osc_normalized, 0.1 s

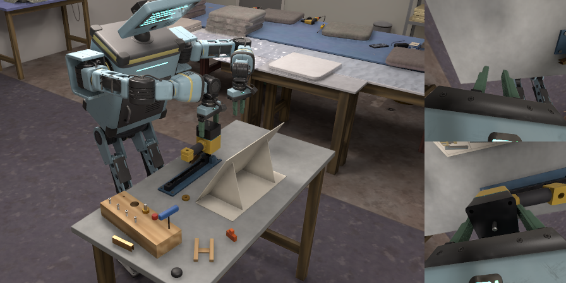R 428 74 166, 0 -1 -100, 18 -98 1, 90. L 361 338 146, 1 0 -100, -16 -99 0, 29. Base. Camera 1638 -1111 1042, -62 62 -48, 70 71 2

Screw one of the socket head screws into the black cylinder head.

[-0.004, -0.001, 0.016, 0.000, 0.000, 0.000, -0.63, 0.000, 0.000, 0.000, 0.000, 0.000, 0.000, 0.47, 0.000, 0.000, 0.000]
